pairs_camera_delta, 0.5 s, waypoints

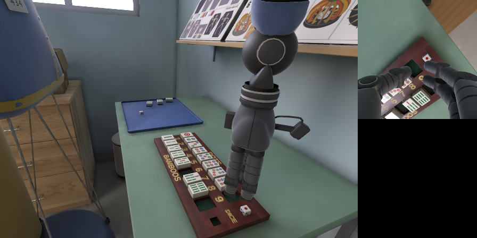R 132 136 385, -2 91 40, -43 36 -83, 22, tips 0 -23 177, 15 21 178, -15 21 178. Camera 1141, 3 -92 -40

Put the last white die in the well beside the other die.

position x=-99 y=-74 z=+148 rotation rx=+0.3 ry=-5.6 rz=-2.1 grip=+1 thumb thumb_x=+0 thumb_y=+0 thumb_z=+0 index index_x=+0 index_y=-1 index_z=-1 middle middle_x=+0 middle_y=+0 middle_z=+0
